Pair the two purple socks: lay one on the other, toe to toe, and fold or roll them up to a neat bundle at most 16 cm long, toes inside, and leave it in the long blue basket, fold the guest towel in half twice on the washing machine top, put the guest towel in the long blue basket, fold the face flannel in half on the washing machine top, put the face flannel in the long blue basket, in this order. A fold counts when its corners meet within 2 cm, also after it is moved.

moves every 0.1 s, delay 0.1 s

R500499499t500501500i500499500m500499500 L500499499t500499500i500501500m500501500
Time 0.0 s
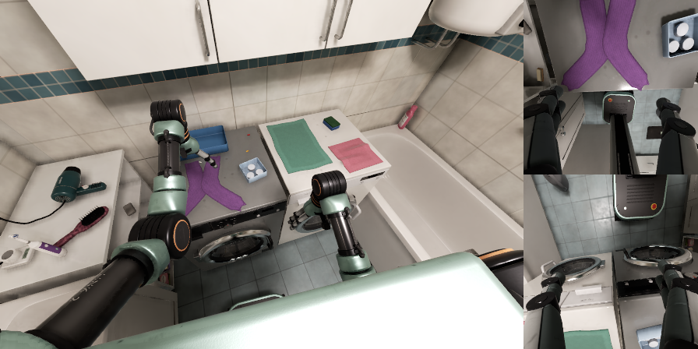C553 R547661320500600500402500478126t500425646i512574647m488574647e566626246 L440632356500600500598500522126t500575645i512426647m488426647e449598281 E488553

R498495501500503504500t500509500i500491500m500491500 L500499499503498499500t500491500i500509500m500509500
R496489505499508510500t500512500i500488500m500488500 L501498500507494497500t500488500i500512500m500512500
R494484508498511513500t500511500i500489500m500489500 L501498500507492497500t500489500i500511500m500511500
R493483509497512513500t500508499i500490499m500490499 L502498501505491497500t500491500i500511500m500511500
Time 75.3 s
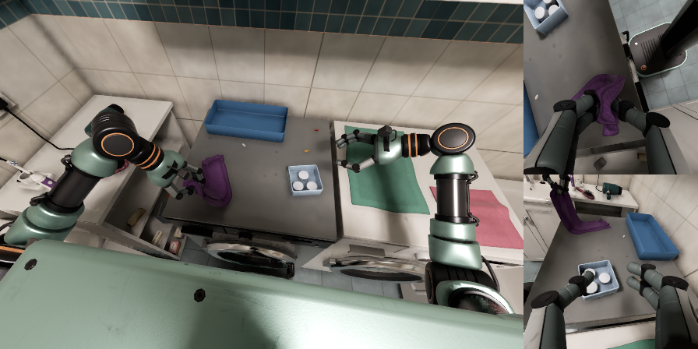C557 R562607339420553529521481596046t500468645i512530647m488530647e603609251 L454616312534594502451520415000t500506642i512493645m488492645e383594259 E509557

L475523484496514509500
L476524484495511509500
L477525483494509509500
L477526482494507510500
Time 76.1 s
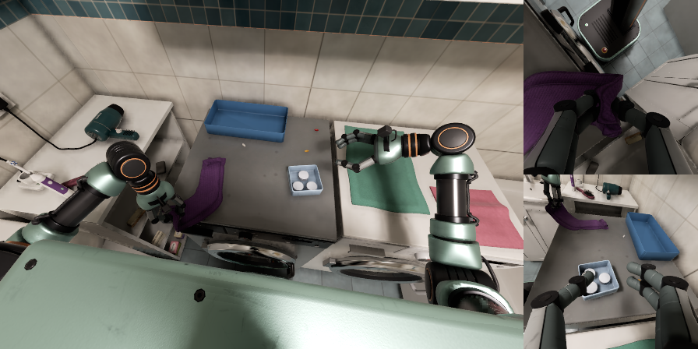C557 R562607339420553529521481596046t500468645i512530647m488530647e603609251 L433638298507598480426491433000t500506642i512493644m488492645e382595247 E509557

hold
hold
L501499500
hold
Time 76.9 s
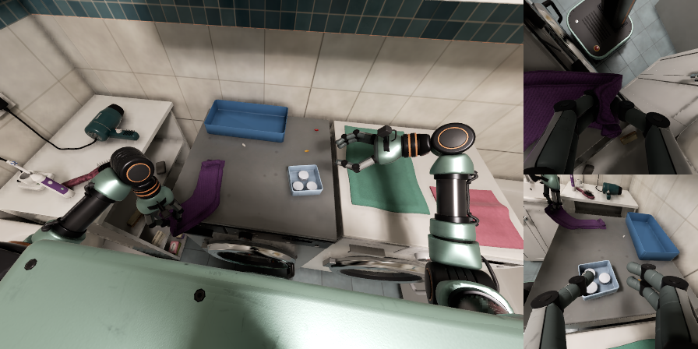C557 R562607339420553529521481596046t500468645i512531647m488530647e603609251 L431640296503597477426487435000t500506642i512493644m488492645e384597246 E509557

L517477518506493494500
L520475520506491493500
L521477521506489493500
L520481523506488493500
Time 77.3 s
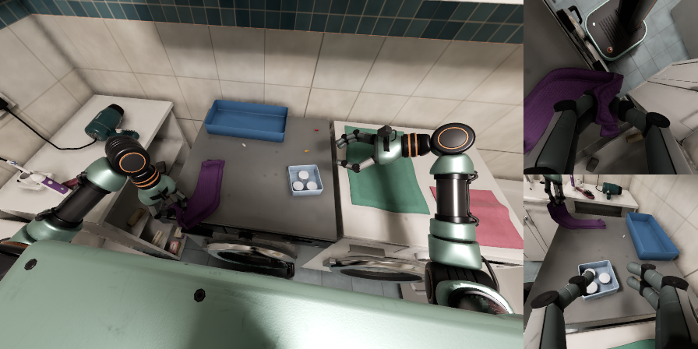C557 R562607339420553529521481596046t500468645i512530647m488530647e603609251 L438632303513598485432498427000t500506642i512493644m488492645e383595251 E509557

L520487525506487494500
L519494527505485495500
L517502528504485495500
L513509529502486495500
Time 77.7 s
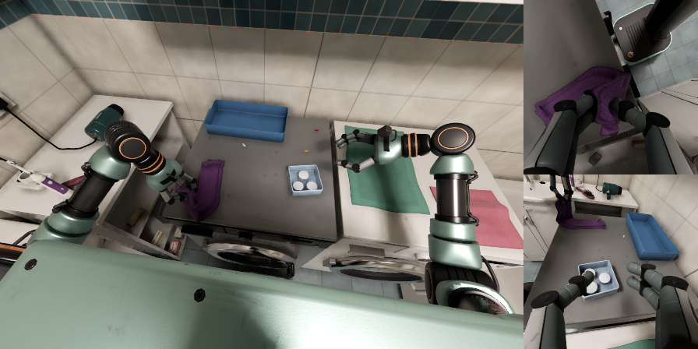C557 R562607339420553529521481596046t500468645i512531647m488530647e603609251 L446627315523597496447509415000t500506642i512493645m488492645e392603257 E509557

L510514528500487496500
L507517525499489497500
L506519522498491498500
L505520519497493499500
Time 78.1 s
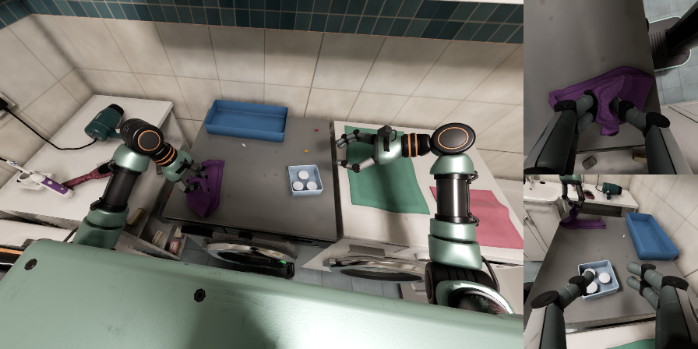C557 R562607339420553529521481596046t500468645i512530647m488530647e603609251 L451633327530595502465512407000t500506642i512493645m488492645e405612261 E509557

L504520516497494499500
L503520516496494499500
L502515512497496500500t500484491i500513493m500514493
L501507507t500500498i500499498m500500498
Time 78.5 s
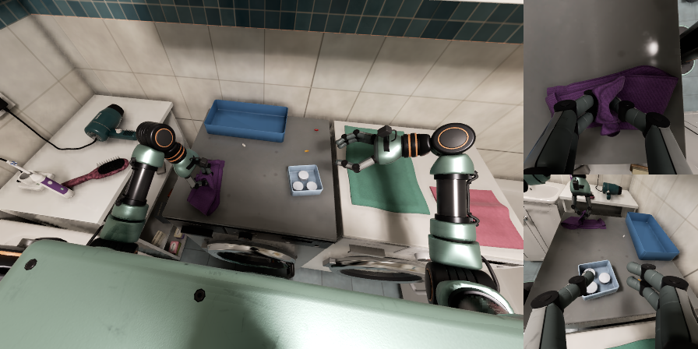C557 R562607339420553529521481596046t500468645i512531647m488530647e603609251 L453642335532595499475507404000t500506642i512493645m488492645e415616264 E509557

L500500504t500518503i500483502m500484502
L500498503t500525504i500477502m500479502
L501499503t500527504i500477502m500477502
L501499503t500514502i500488501m500488501
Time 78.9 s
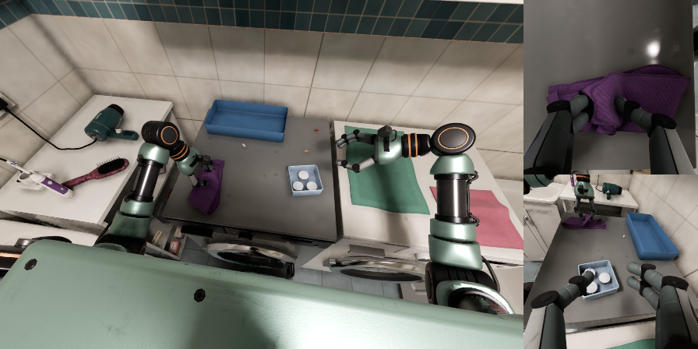C557 R562607339420553529521481596046t500468645i512530647m488530647e603609250 L453643338531595498476506403020t500518644i512482646m488481646e418616267 E509557

L500499503t500504500
L500499503501499499500
L500496507502499498500m500501500
L501492514
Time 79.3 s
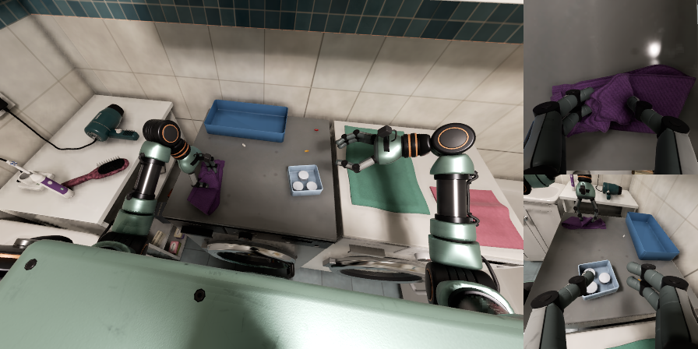C557 R562607339420553529521481596046t500468645i512530647m488530647e603609250 L454643340532595499476507403045t500532646i512469647m488469647e419616268 E509557

L501486517502499498500
L501480516503499497500
L499474505503500497500
L497468491503502497500
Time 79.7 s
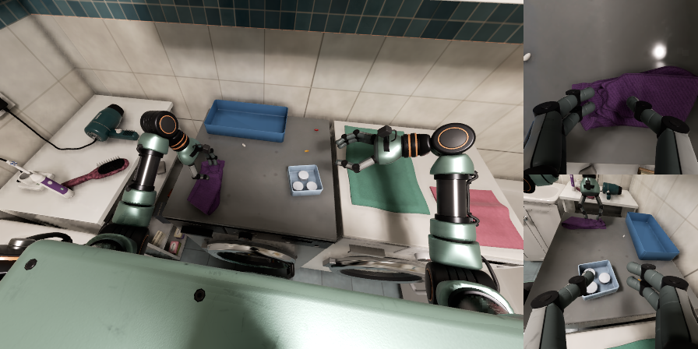C557 R562607339420553529521481596046t500468645i512531647m488530647e603609250 L454638346535594502478511403044t500531645i512469647m488470647e418614273 E509557

L494470474502506498500
L493480459500511499500
L493489450499516500500
L493493447498518501500
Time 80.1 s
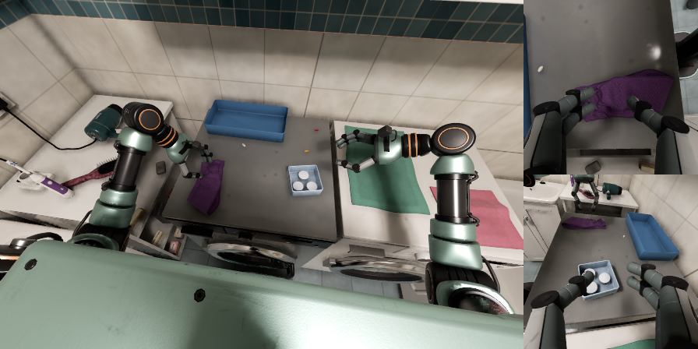C557 R562607339420553529521481596046t500468645i512530647m488530647e603609250 L452627337537593502470514406044t500531645i512469647m488470647e407610270 E509557

L494495459498514501500
L497497479498507500500
hold
hold
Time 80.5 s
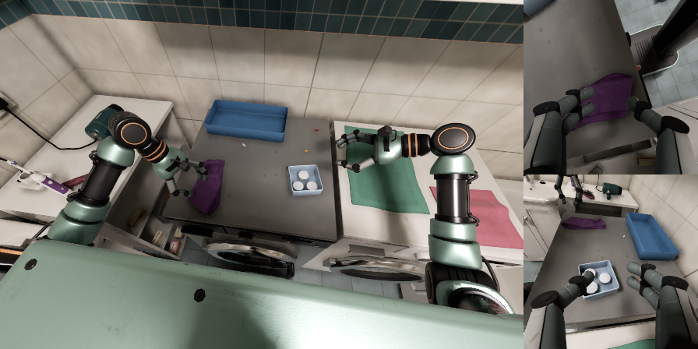C557 R562607339420553529521480596046t500468645i512530647m488530647e603609251 L450625321536593493452512413044t500531645i512469647m488470647e395604262 E509557

hold
hold
L500521499498505499500t500501500m500499500
L501542499496509497500
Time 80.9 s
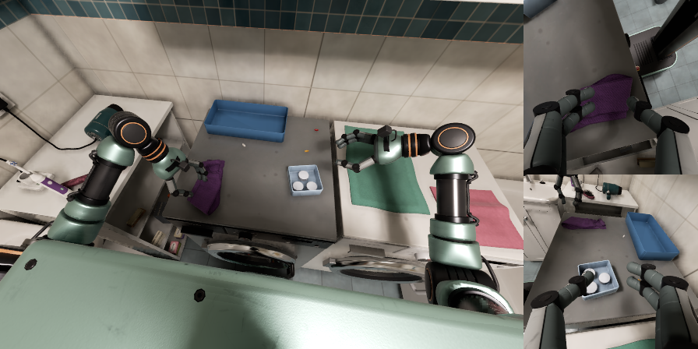C557 R562607339420553529521481596046t500468645i512530647m488530647e603609250 L450625321536593492452511413044t500531645i512469647m488470647e395605262 E509557

L502546498496509497500
L502538499497507498500
L501527499
L500518499
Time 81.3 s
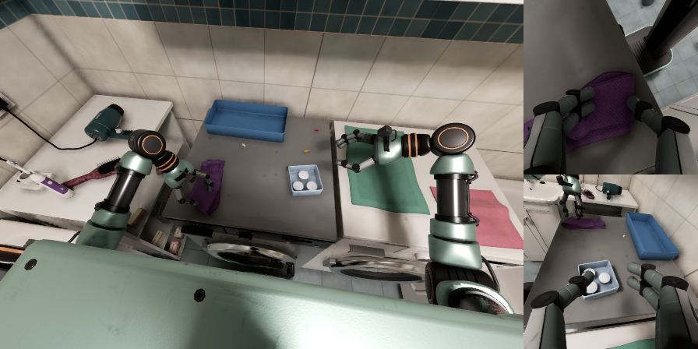C557 R562607339420553529521481596046t500468645i512531647m488530647e603609250 L451642321538591482443509419045t500532645i512469647m488469647e405613258 E509557

L499509498500500501500
hold
hold
hold
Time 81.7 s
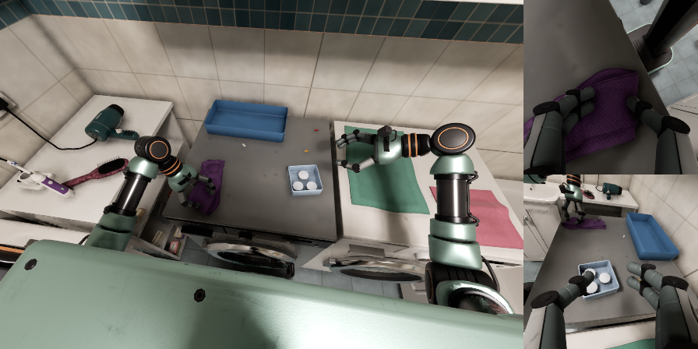C557 R562607339420553529521480596046t500468645i512530647m488530647e603609251 L451647321538591482442508419046t500532645i512469647m488469646e407614258 E509557

hold
L499501499500500500500t500496500i500504500m500504500
Lt500488500i500512500m500511500
L500501499500500499500i500512500m500511500
L500501499501500499500t500488500i500512500m500512500
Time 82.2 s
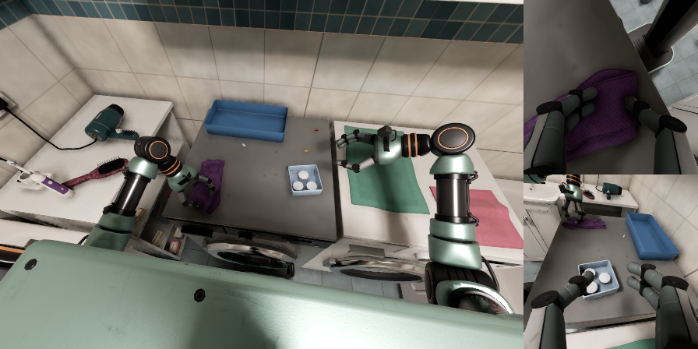C557 R562607339420553529521481596046t500468645i512530647m488530647e603609251 L451647321538591483442509419035t500526646i512475647m488472646e407614257 E509557

L499501498t500495500i500505500m500511500
L498501497501500500500t500495500i500504500m500505500
L498501498501499499500t500494498i500505498m500504499
L499501498501499499500t500484493i500513495m500511496
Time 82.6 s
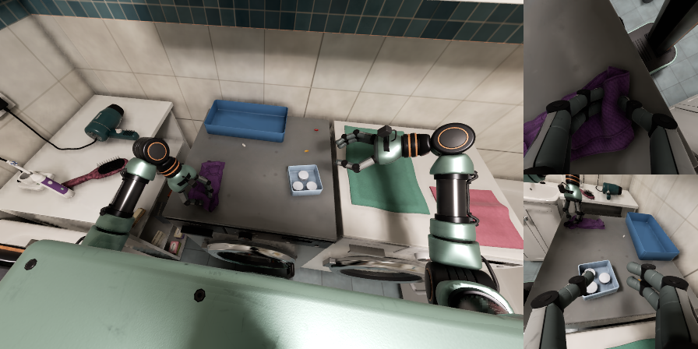C557 R562607339420553529521481596046t500468645i512531647m488530647e603609251 L451647321539591485441512420019t500518646i512483647m488480647e406614256 E509557

Lt500476488i500520492m500519493
L499501499500500499500
Lt500482490i500516493m500516494
L499500498t500480489i500517492m500516494
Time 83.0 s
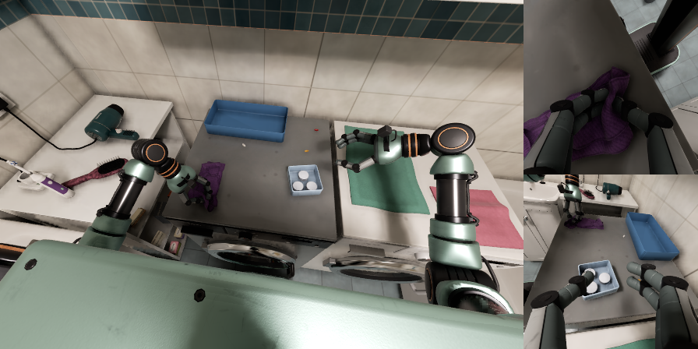C557 R562607339420553529521481596046t500468645i512530647m488530647e603609251 L451647321541590486442514420005t500509642i512490645m488486644e404613255 E509557

Lm500516494
Li500518492
Lt500480489
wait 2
L499498499t500479489m500517494
L499494499500499501500
L500485503503494505500m500517493
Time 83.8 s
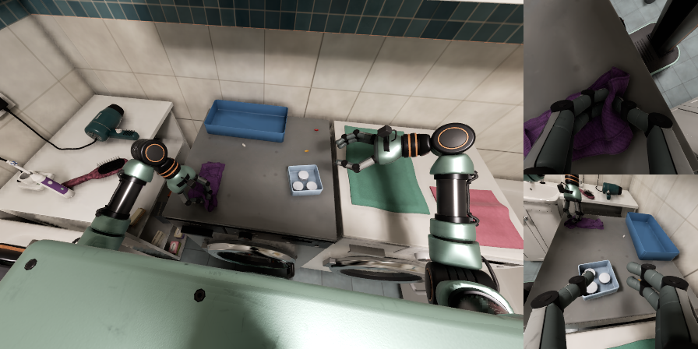C557 R562607339420553529521481596046t500468645i512530647m488530647e603609251 L451647321541590486442514420004t500509643i512490645m488486645e404613255 E509557

L502476507505490509500t500479488i500519492
L503473512506487509500m500517492
L503473517507485508500i500520491
L502477521507484505500t500478488
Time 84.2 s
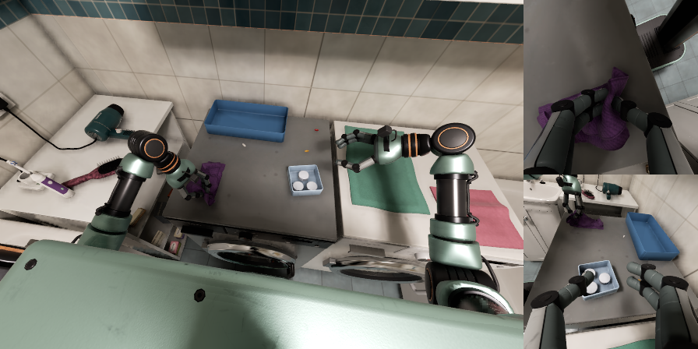C557 R562607339420553529521481596046t500468645i512530647m488530647e603609251 L452639324533594496451513414004t500509643i512489645m488487645e405613258 E509557

L502482524506484502500
L502488527506484501500
L502494529506483502500m500518492
L502502528505484502500
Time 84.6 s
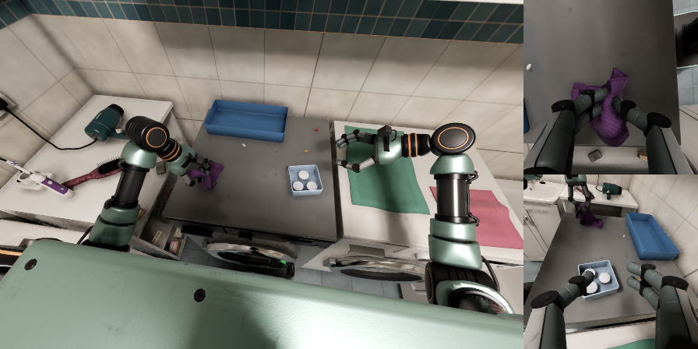C557 R562607339420553529521481596046t500468645i512530647m488530647e603609251 L452631335527596512472520406003t500508643i512489646m488487645e411614264 E509557

L503508525504485501500
L502512523503486500500
L502515520501488500500
L501517517501491499500
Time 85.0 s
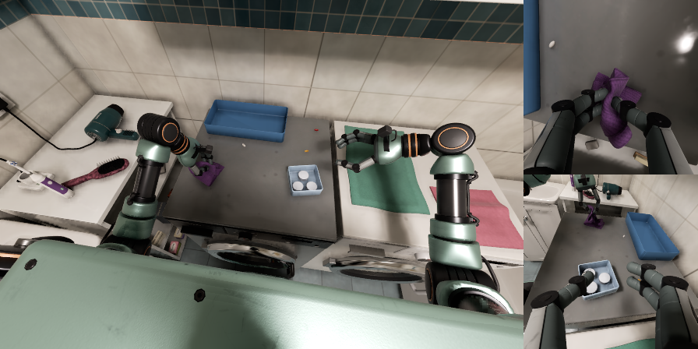C557 R562607339420553529521481596046t500468645i512530647m488530647e603609250 L453634347521595523494525403003t500508643i512489646m488487645e421618267 E509557

L501517514501492499500
L500511508500495500500
L501503502500498500500
L500499499i500521490
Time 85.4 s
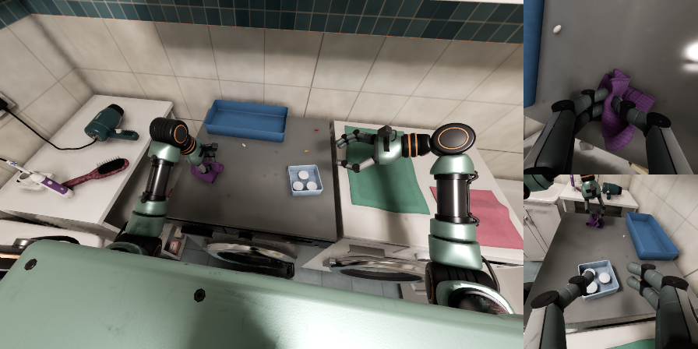C557 R562607339420553529521481596046t500468645i512530647m488530647e603609250 L454641353519595525505524403003t500508643i512489646m488487645e427619268 E509557

hold
hold
hold
hold
L500499501i500520490
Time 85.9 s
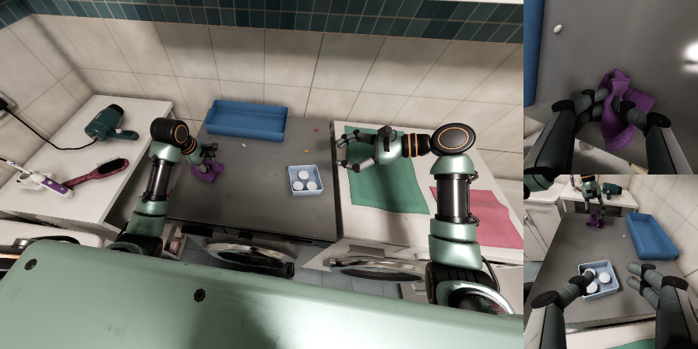C557 R562607339420553529521481596046t500468645i512530647m488530647e603609250 L454641353519595525505525403003t500508643i512489646m488487645e427619268 E509557

L501499503t500489494i500511495m500510496
L501499504t500508500i500494499m500495500
L501499503t500522502i500481500m500484501
L501499503t500525502i500479500m500482501
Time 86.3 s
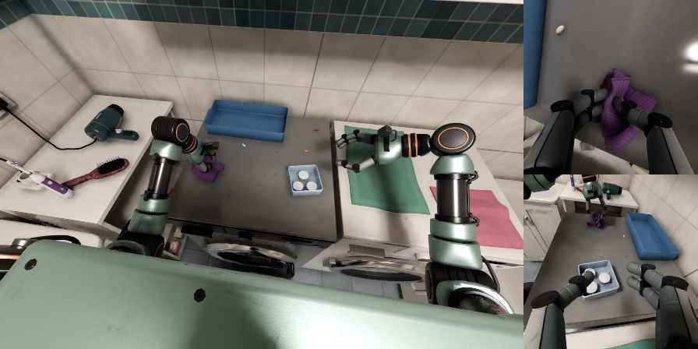C557 R562607339420553529521481596046t500468645i512530647m488530647e603609250 L454641355519595525505525403008t500511643i512487645m488484645e427619269 E509557

L501499503t500521502i500482501m500485501
L501499504t500509501i500492501m500493501
L501499504501500499500t500501500i500498500m500498500
L500499503i500501500
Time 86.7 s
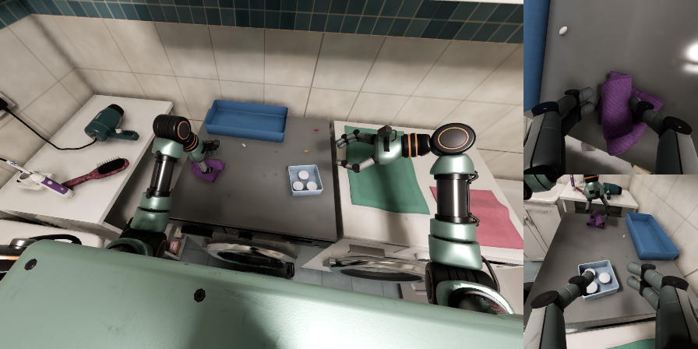C557 R562607339420553529521481596046t500468645i512530647m488530647e603609250 L455641357520595525505525403048t500534645i512468647m488468647e429618270 E509557

L500498503t500504500i500495500m500495500
L501493506t500511500i500489500m500488500
L502486507501500499500t500504500i500496500m500496500
L501478504t500509500i500491500m500491500
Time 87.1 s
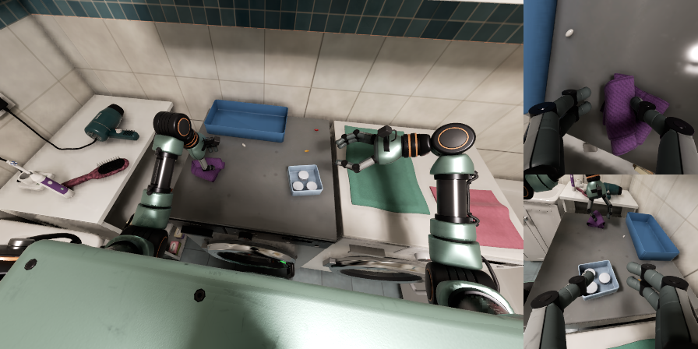C557 R562607339420553529521481596046t500468645i512530647m488530647e603609250 L455639359520594526505526403059t500539645i512462647m488462647e429618272 E509557

L499471499501500499500t500514500i500486500m500486500
L497469492500500497500t500520500i500477500m500477500
L495470487499499496500t500526500i500473500m500478500
L493471483498499496500i500483500m500479499
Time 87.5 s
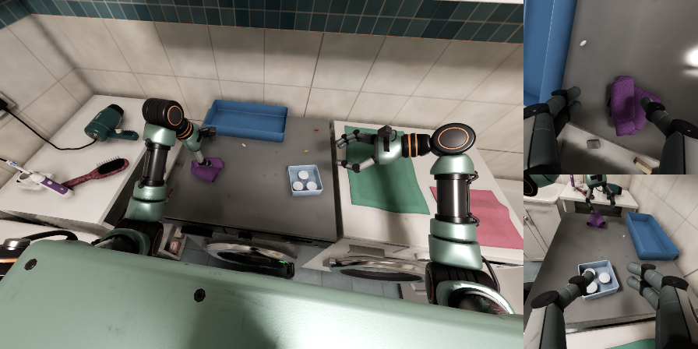C557 R562607339420553529521481596046t500468645i512530647m488530647e603609250 L455627358523594527506526404092t500555646i512445647m488445647e426615276 E509557

L493474483497499495500t500511500i500488499
L496484488t500506500
Lt500504500m500498500
Lt500503500
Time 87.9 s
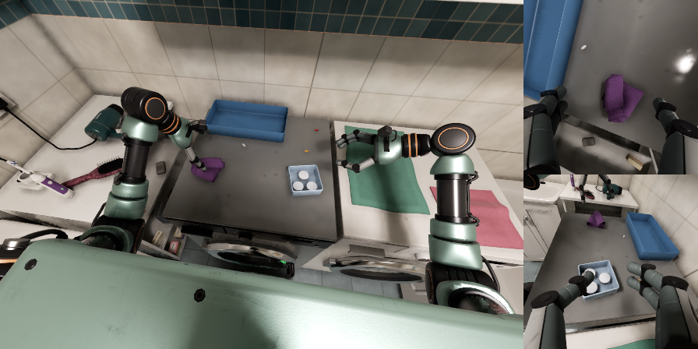C557 R562607339420553529521481596046t500468645i512531647m488530647e603609250 L453619352528593525509523403124t500571646i512430647m488429646e417611277 E509557

Lt500501500
Lt500499500
L499499499t500499500
hold
L499501500502507502500t500503500i500497500m500497500
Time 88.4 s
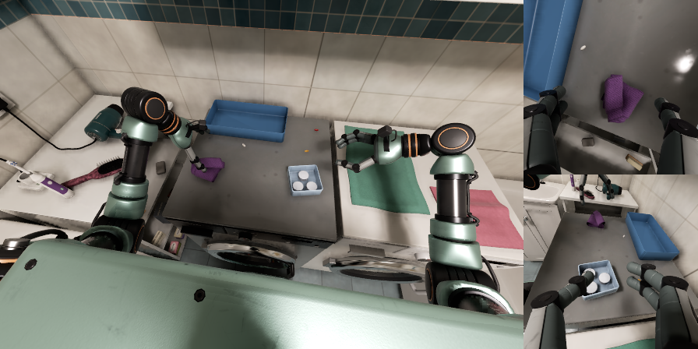C557 R562607339420553529521481596046t500468645i512530647m488530647e603609250 L453619352528593524509523403126t500572646i512429646m488429647e416611277 E509557

L499504500505520505500
L499506500507529508500
L499507500508533509500
L499507500509533510500
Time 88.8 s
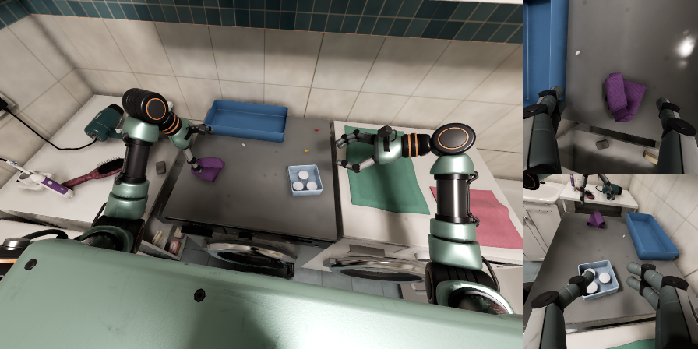C557 R562607339420553529521481596046t500468645i512530647m488530647e603609250 L453621353527593523483528406126t500575646i512426646m488426646e417612277 E509557

L498507500509533510500
L498506500509534510500
L498506500509533510500
L499507500509533510500
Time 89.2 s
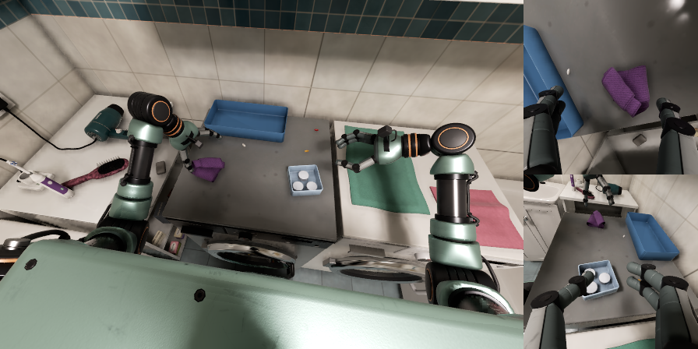C557 R562607339420553529521481596046t500468645i512530647m488530647e603609250 L452624353525594522437533430126t500575646i512426646m488426646e419613277 E509557

L499507500509534511500
L499507499508534512500
L499507499508533512500
L499510500507530512500
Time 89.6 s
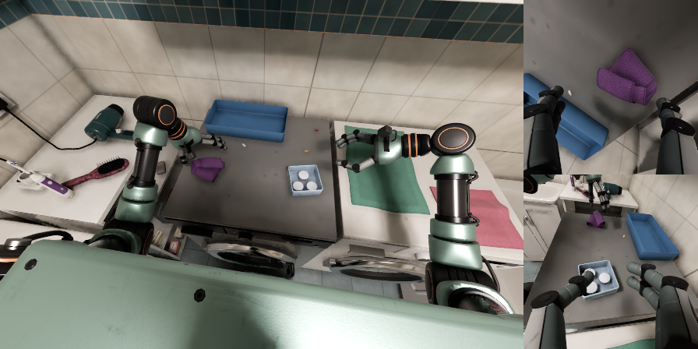C557 R562607339420553529521481596046t500468645i512531647m488530647e603609250 L451627354521595523408527473126t500575646i512426646m488426646e422614275 E509557

L499516500504525513500
L500523500500517512500
L501529500496508510500
L501532500494501508500
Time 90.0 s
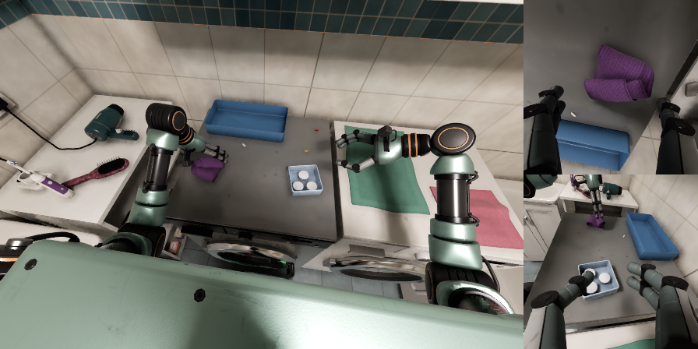C557 R562607339420553529521481596046t500468645i512530647m488530647e603609250 L451635354512597521401510510126t500575646i512426646m488426647e429617274 E509557

L501533500493499506500
L500526499494500504500
L500511499
hold
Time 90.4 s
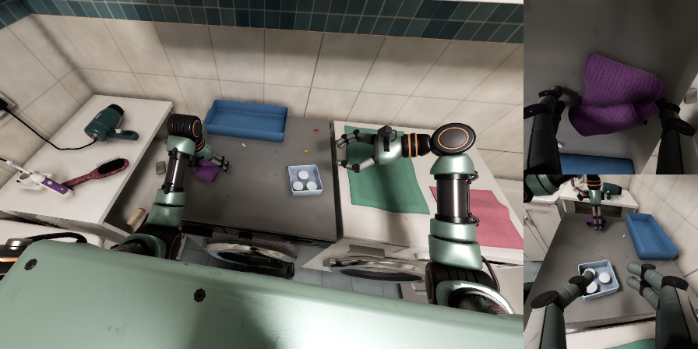C557 R562607339420553529521481596046t500468645i512530647m488530647e603609250 L451648354503599512401502511126t500575646i512426646m488426647e437618273 E509557

hold
L499499499
hold
hold
hold
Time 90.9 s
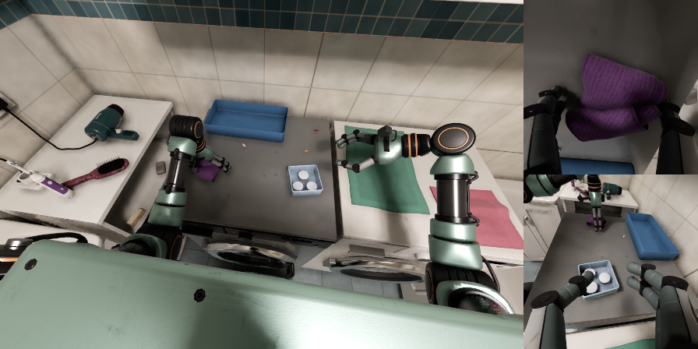C557 R562607339420553529521481596046t500468645i512530647m488530647e603609250 L451649354503599511401502511126t500575646i512426646m488426647e438618273 E509557

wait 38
L500498499t500497500i500503500m500503500
L500497499t500495500i500506500m500505500
Lm500505500
Lt500496500i500505500m500505500
Lt500496500i500505500m500505500
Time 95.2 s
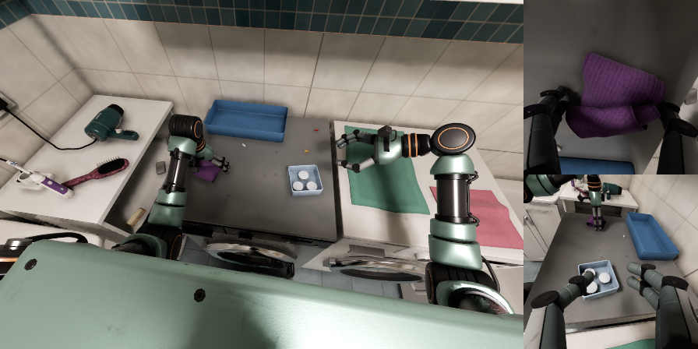C557 R562607339420553529521481596046t500468645i512530647m488530647e603609250 L451648354503599511401502511120t500570646i512433647m488432647e438618274 E509557

Li500505500m500505500
Lt500497500i500505500m500504500
Lt500497500i500505500m500504500
Lt500497500i500505500m500504500
Lt500497500i500505500m500504500
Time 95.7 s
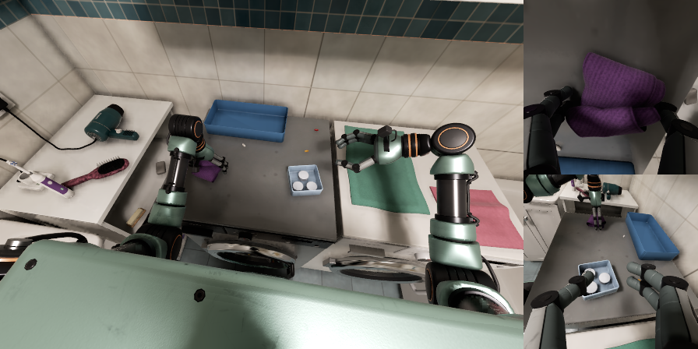C557 R562607339420553529521481596046t500468645i512530647m488530647e603609250 L451648354503599511401502511109t500565646i512440647m488438647e438618274 E509557

Lt500496500i500505500m500504500
Lt500496500i500505500m500504500
Lt500496500i500505500m500504500
Lt500496500i500505500m500504500
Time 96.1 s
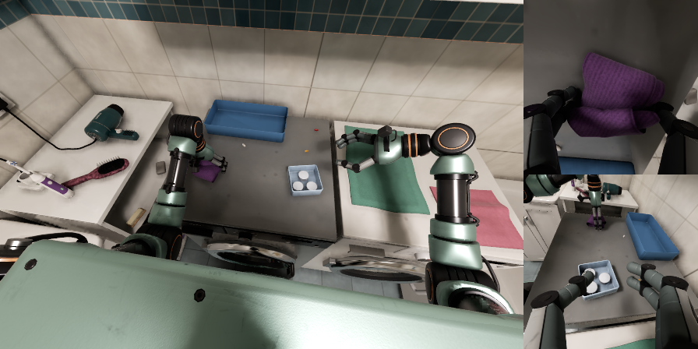C557 R562607339420553529521481596046t500468645i512530647m488530647e603609250 L451648354503599511401502511099t500561646i512445647m488443647e438618274 E509557

Lt500496500i500505500m500504500
Lt500496500i500505500m500505500
Lt500496500i500505500m500505500
Lt500496500i500505500m500505500
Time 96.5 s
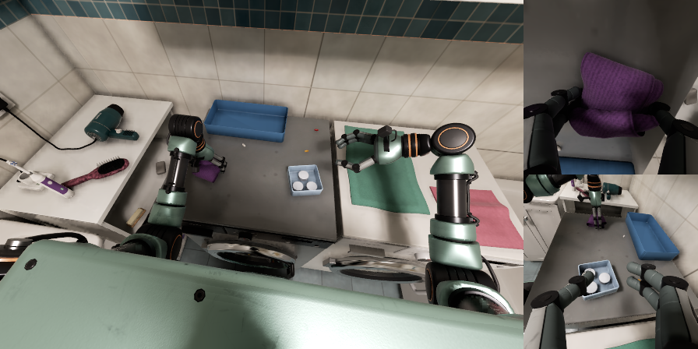C557 R562607339420553529521481596046t500468645i512531647m488530647e603609250 L451648354503599511401502511090t500556646i512451647m488447647e438618274 E509557

Lt500496500i500505500m500505500
Lt500496500i500505500m500505500
Lt500496500i500505500m500505500
Lt500496500i500505500m500505500
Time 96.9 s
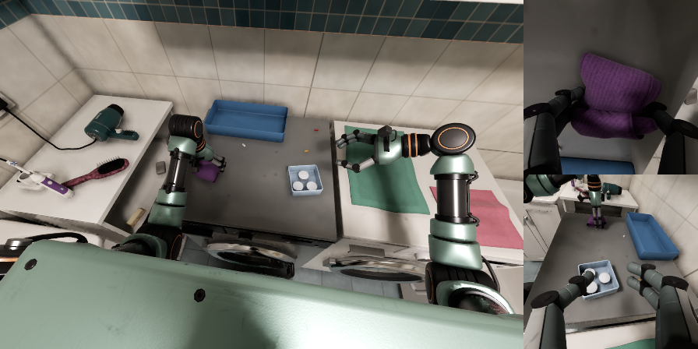C557 R562607339420553529521481596046t500468645i512530647m488530647e603609250 L451648354503599511401502511080t500552646i512457647m488453647e438618274 E509557

Lt500495500i500505500m500505500
Lt500495500i500505500m500505500
Lt500495500i500505500m500505500
Lt500496500i500505500m500505500
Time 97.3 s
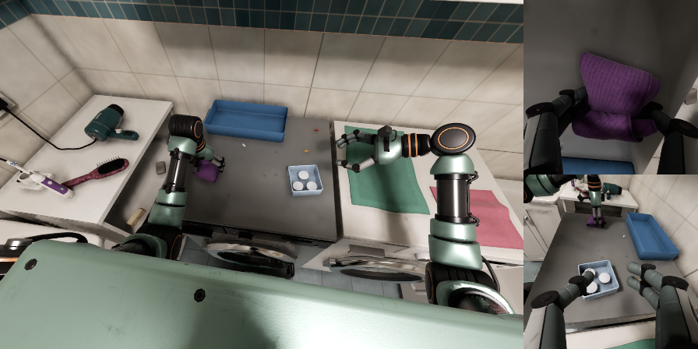C557 R562607339420553529521481596046t500468645i512530647m488530647e603609250 L451648354503599511401502511070t500547646i512462647m488458647e438618274 E509557

Lt500496500i500505500m500505500
Lt500496500i500505500m500505500
Lt500495500i500505500m500505500
Lt500495500i500505500m500505500
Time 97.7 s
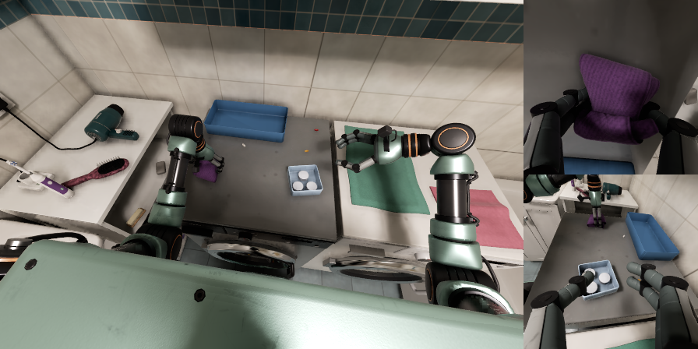C557 R562607339420553529521481596046t500468645i512530647m488530647e603609250 L451648354503599511401502511061t500543646i512467647m488463647e438618274 E509557

Lt500495500i500505500m500505500
Lt500495500i500505500m500505500
Lt500495500i500505500m500505500
Lt500495500i500505500m500505500
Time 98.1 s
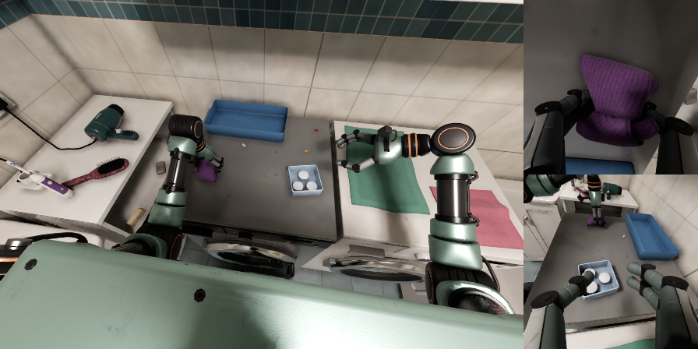C557 R562607339420553529521481596046t500468645i512531647m488530647e603609250 L451648354503599511401502511050t500538646i512472647m488468647e438618274 E509557

Lt500495500i500505500m500505500
Lt500495500i500505500m500506500
Lt500494500i500505500m500506500
Lt500494500i500506500m500506500
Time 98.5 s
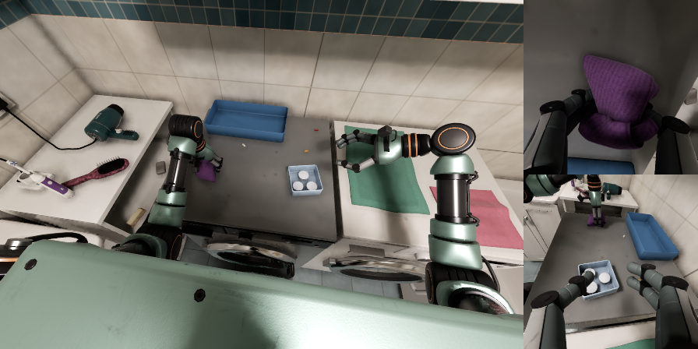C557 R562607339420553529521481596046t500468645i512531647m488530647e603609250 L451648354503599511401502511040t500533646i512477647m488473647e438618274 E509557

Lt500494500i500506500m500506500
Lt500494500i500506500m500506500
Lt500494500i500506500m500506500
Lt500494499i500506499m500506499
